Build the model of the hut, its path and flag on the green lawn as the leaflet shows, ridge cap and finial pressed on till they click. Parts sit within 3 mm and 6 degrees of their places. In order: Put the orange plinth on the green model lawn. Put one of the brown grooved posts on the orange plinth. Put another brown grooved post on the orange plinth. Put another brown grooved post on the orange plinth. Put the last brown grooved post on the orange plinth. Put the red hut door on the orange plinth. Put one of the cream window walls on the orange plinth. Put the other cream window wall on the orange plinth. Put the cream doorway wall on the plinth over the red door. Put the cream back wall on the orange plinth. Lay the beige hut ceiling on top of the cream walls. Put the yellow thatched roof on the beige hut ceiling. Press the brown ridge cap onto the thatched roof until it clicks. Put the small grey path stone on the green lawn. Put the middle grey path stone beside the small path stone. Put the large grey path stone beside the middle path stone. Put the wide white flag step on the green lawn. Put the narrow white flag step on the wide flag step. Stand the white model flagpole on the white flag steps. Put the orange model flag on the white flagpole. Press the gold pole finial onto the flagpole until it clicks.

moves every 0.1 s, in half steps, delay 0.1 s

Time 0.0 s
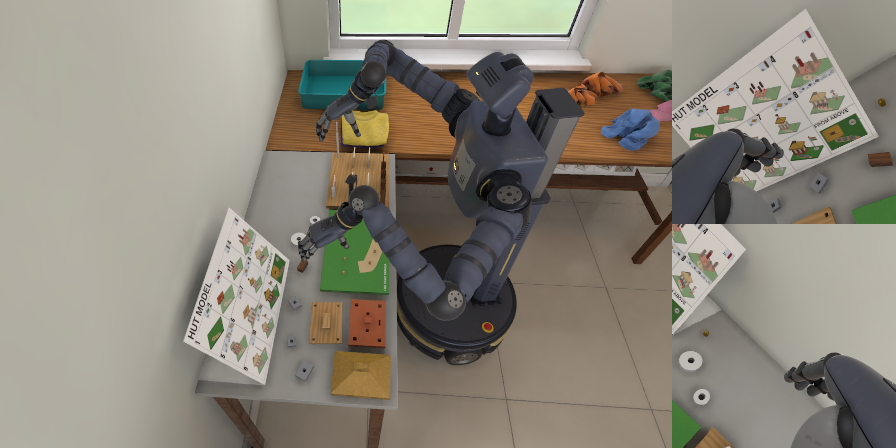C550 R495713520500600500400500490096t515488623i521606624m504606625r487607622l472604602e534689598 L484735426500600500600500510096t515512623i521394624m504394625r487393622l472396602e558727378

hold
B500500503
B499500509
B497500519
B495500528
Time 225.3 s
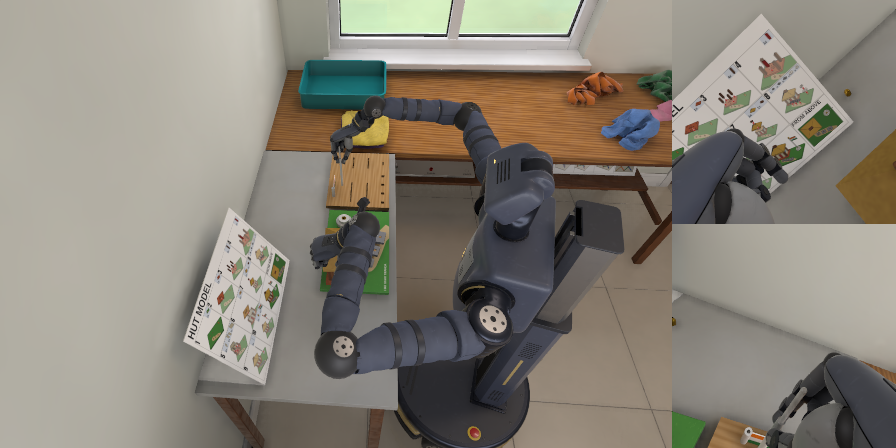C550 R495750527494596472402499518000t515537624i516555626m507545565r490542558l478541552e601717544 L486744420500600500598500480027t514483624i515424626m506457574r490460566l479460559e494700335

R504502390499480499500t500505499r500500501l500500501e480492497
R504500393500478500500i501495498m500499501e477496497
R503502400500476500500t501504499m500499502r500499502e475502497
R502506414500474500500t501504499i501496499l501499501e469498494
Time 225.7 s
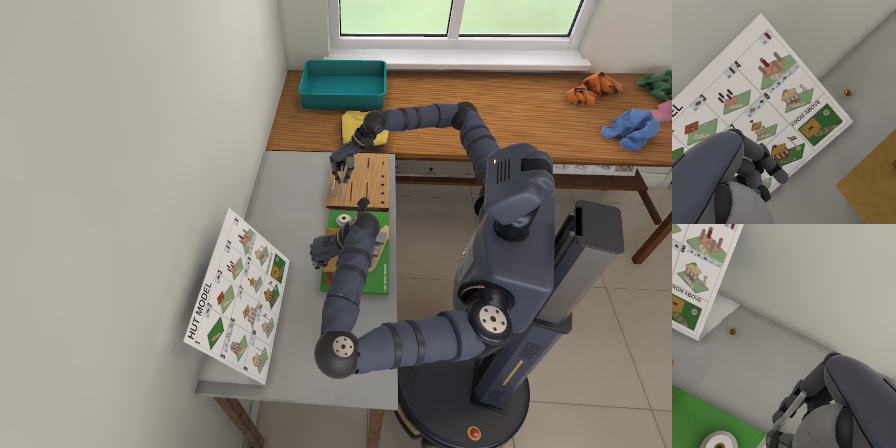C550 R496751503499596471400500501000t515536625i516555625m507544566r490542559l478541553e596716543 L486744420500600500598500480027t514483624i515424626m506457574r490460566l479460559e494700335

R501510449497480500500m500500502r500499502l501499502e480504497
R500512483497490500500t501506498i501494498r500500501l501500501e493508499
Rt501505498i500495498
R501502501500498500500t501504499i500496499
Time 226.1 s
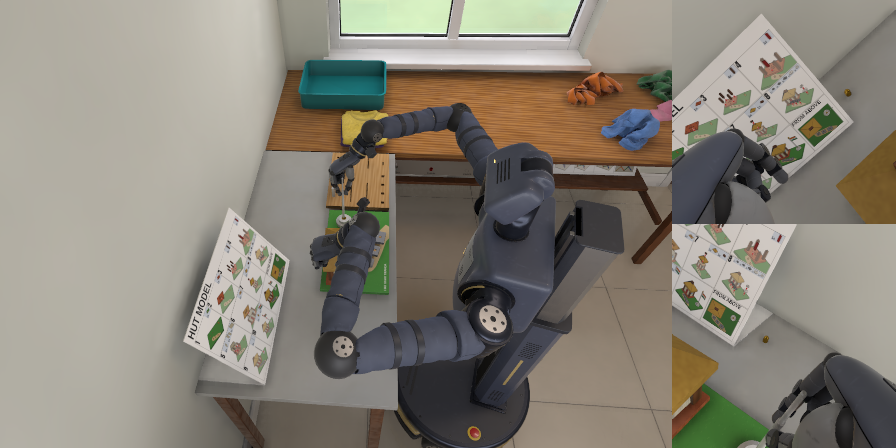C550 R497753496502596471400500491000t515536624i517555626m507544568r490541560l479540555e594717543 L485744420500600500598500480027t514483624i515424626m506457574r490460566l479460559e494700335

Rt501505499i501495499
R500500500t501507498i501493498m500500499
Rt501506498i501494498r500500499l500500499
R501504501499500501500t501504499i501495498
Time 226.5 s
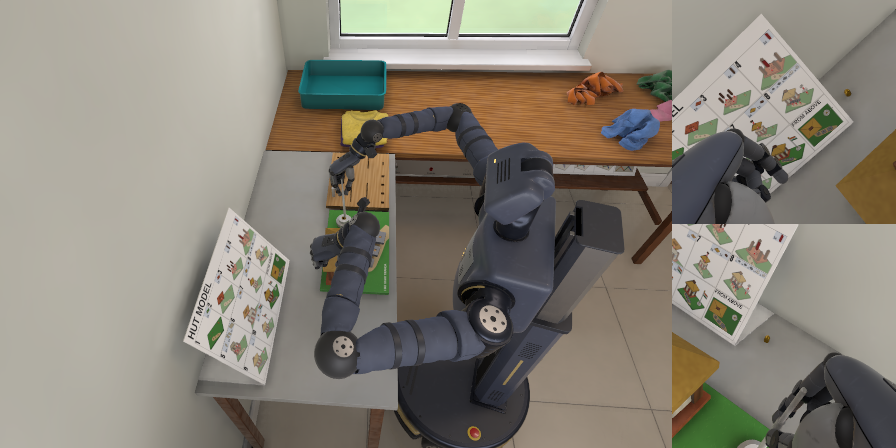C550 R497753496502596471400500490000t515537624i516555626m507544567r490541560l479540554e594717543 L485744420500600500598500480027t514483624i515424626m506457574r490460566l479460559e494700335

R501506501i500497499m500500501l500500501
R500508500500500503500t500503499r500500501
R500510500t500505499i500496499m500500502
R501510499t501504499
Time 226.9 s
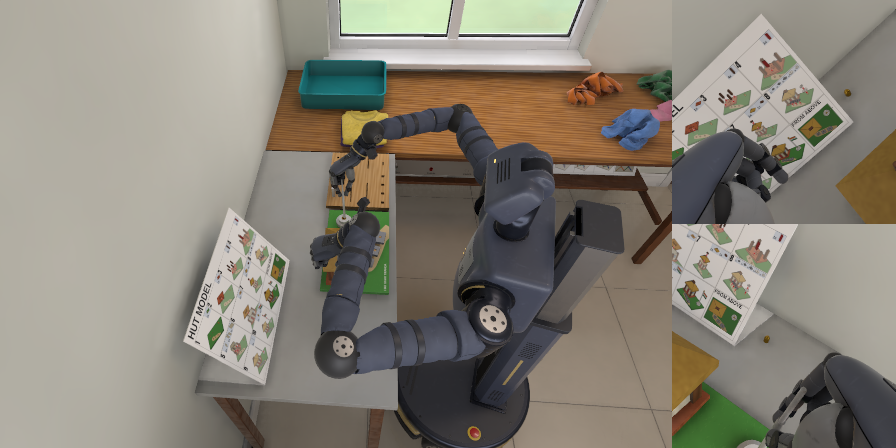C550 R497754496501596470400498490000t515536624i516556626m507544568r490541560l479540555e594717543 L486744420500600500598500480027t514483624i515424626m506457574r490460566l479460559e494700335

R501510499t501503499i501496499r500500501
R500514500i500497499l500499501
R500516500t500502499m500500501r500499502
R500516500i500498499l500499501
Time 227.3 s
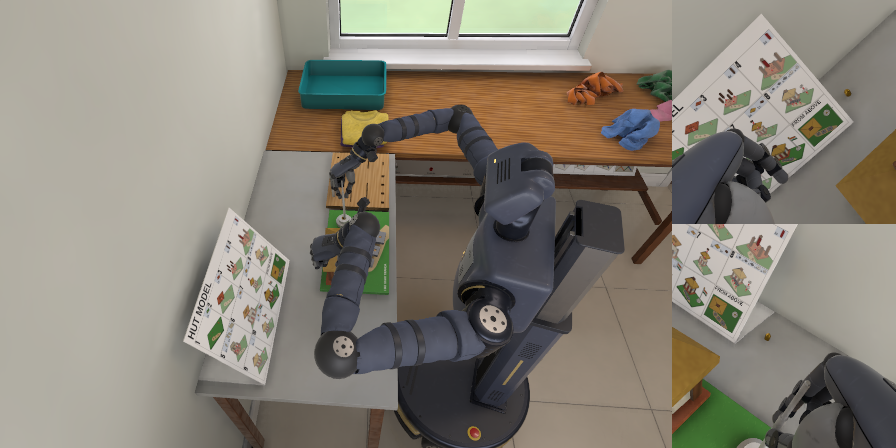C550 R497757496501595470400498490000t516536624i516556626m507544569r490541561l479540556e595718543 L486744420500600500598500480027t514483624i515424626m506457574r490460566l479460559e494700335

R500516500t500503499i501496498m500500501
R500516500t500507499i501493498r499500499l501500500
R500516500t500508498i501493498m500500498r499501498l501501498
Rm500500497r500500497
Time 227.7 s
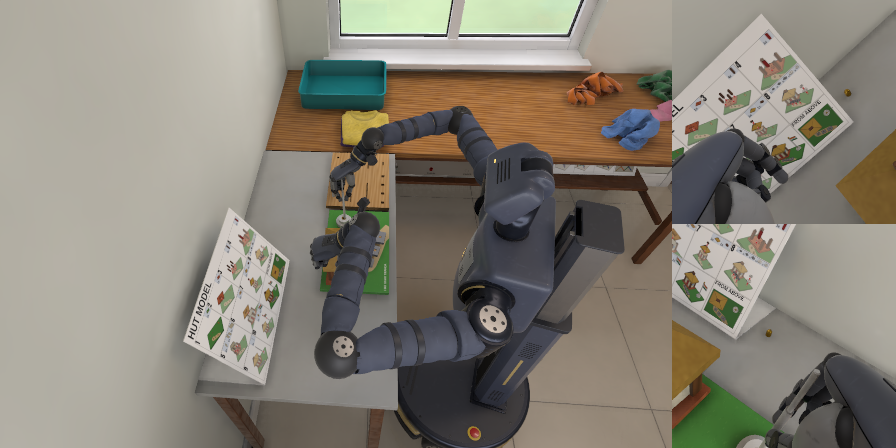C550 R497761496501596470400498490000t515537624i516555626m507544570r490541562l479540556e595720543 L486744420500600500598500480027t514483624i515424626m506457574r490460566l479460559e494700335

Rt500506498r500501497l500501498
R500502500t500504499i501495499m500500498
Rt500503499i501496499r500501500
Rt500502499i500497499m500500501r500500501l500500501
R500496500m500500503r500500502l500499502
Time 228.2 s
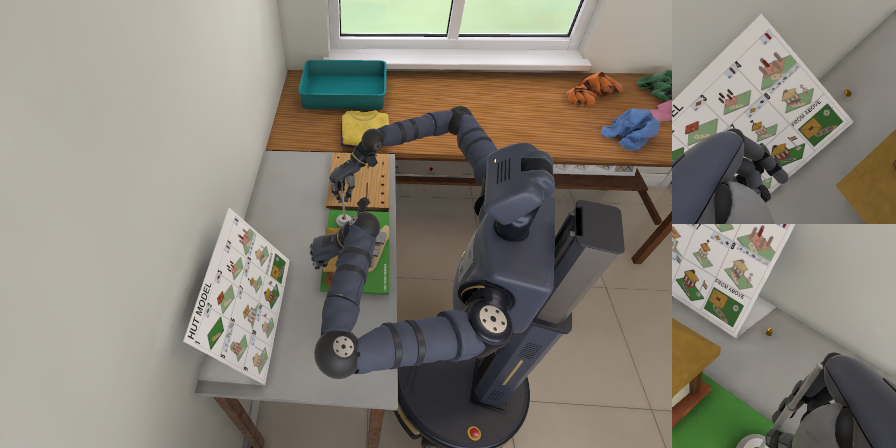C550 R497761496501596470400498490000t515536624i516555626m507544567r490542559l478541554e595720543 L486744420500600500598500480027t514483624i515424626m506457574r490460566l479460559e494700335

R500492500i500498499r500499503
Rt500504499i500496499m500500502l501499502
R501496499t501507498i501493498m499500500r499500500l501500500
Rt501508498m500500498r500501498l501501498
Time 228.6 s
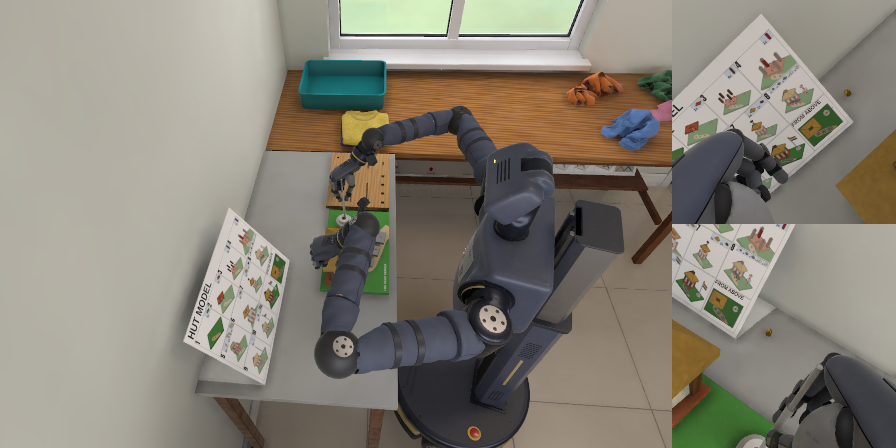C550 R497760496501596470400498490000t515536624i516555626m506544570r490541562l479539556e595720543 L486744420500600500598500480027t514483624i515424626m506457574r490460566l479460559e494700335

Rm500500497r500500497
Rt501506499i501494498m500500497r500501497
R500500500497500506500t500505499i501495498l500500499
R503500500497500511500t501504499i501496498m500499500r500501500
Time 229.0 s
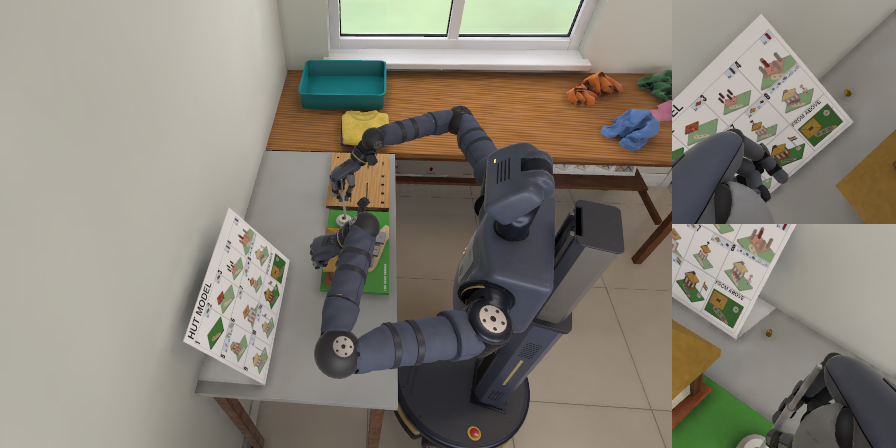C550 R497760496500595470400497490000t515536624i516555626m506544567r490541559l479540554e595720543 L485744420500600500598500480027t514483624i515424626m506457574r490460566l479460559e494700335

Rt500503499i500497499m500500502r500500502l500500501
Ri500498499m500500503r500499502l500500502
R499502499499500501500t501506498i501495498r500499502
Ri501493498m500500499r499500500l501500500
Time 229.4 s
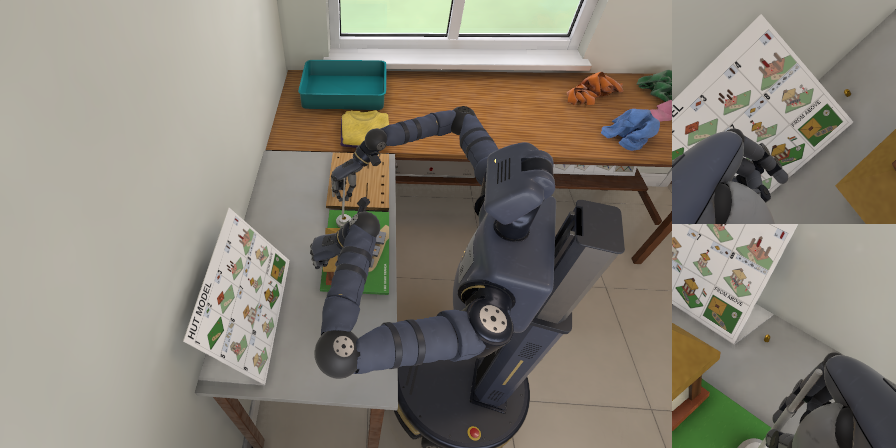C550 R497760496496595469401493491000t515536624i516556626m506544569r490541561l478540555e597720544 L486744420500600500598500480027t514483624i515424626m506457574r490460566l479460559e494700335

Rt501507498i501492498r500501498l501500499
Rm500500497l500500498
R500500500501500499500r500501498
R500500500501500496500t501506499i501494498m500500498
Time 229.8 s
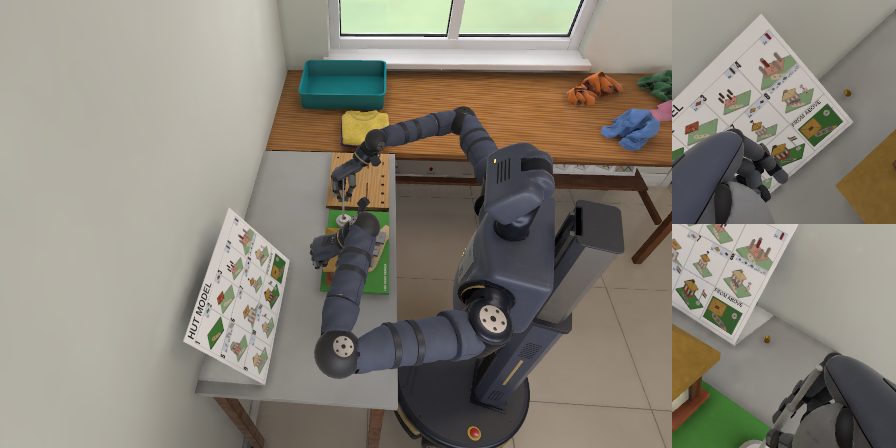C550 R497760496496595469401492491000t515536624i516555626m506544567r490542559l478540554e598720544 L486744420500600500598500480027t514483624i515424626m506457574r490460566l479460559e494700335

R500500500503500494500t501505499i501495498m500500499
R500500500503500494500t501504499i501497499m500500501r500499501l501500501
R499500499501500493500t500503499m500500503r500499502
R499500499i500498499r500499503l501500502
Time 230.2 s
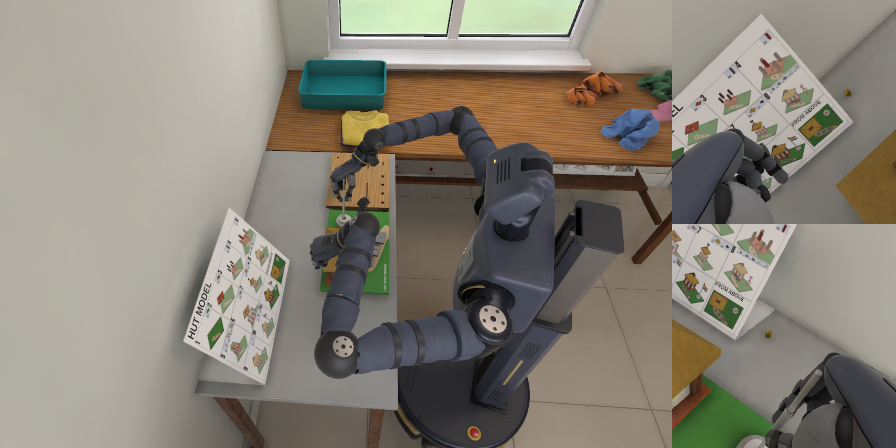C550 R497760496500595470400497490000t515536625i517555626m506544567r490541560l479540554e595720543 L486744420500600500598500480027t514483624i515424626m506457574r490460566l479460559e494700335

R500502500501500499500t500502499m500500503l500499502
R501506501m500500503r500499502l500499502
R500508500t501505499i501495499
R500512500t501508498i501493498m500500499r500500499l500501499
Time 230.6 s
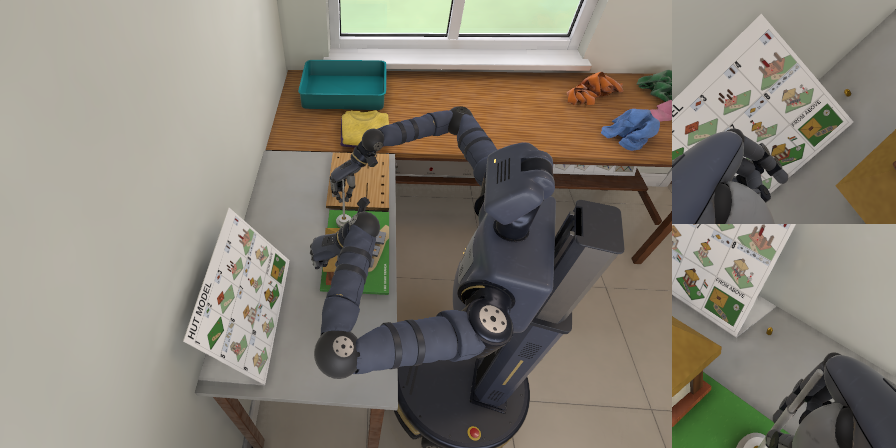C550 R497762496501596471400498490000t515536624i516556626m506544571r490540562l478539556e595720543 L486744420500600500598500480027t514483624i515424626m506457574r490460566l479460559e494700335

R500514500i501492498m500500497r500501498l501501498
R500516500t501507498i501493498r500500497l501501498
R500516500t501505498i501495498m500500497r500501498l500501498
R500516500t501504499m500500499l500500499
